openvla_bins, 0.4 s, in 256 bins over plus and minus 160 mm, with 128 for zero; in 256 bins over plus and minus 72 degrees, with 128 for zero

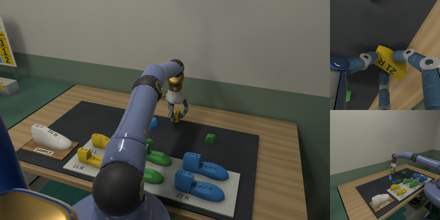R 51 27 1250, 3 82 58, 45 -53 72, 32, tips 0 -22 146, 22 11 146, -22 11 146. Base. Camera 731, 0 -85 -52

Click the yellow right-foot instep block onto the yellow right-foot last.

128 123 125 128 128 128 31 128 128 128 128 128 128 128 128 128 128 128 128
